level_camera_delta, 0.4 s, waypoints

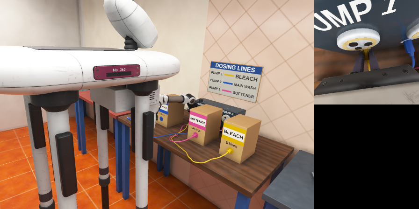R 356 560 1473, 44 80 41, 67 1 -74, 16. Base. Camera 624, 1 30 95, 100 -5 0

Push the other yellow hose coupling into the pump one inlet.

R498499499500500500518 B500500500
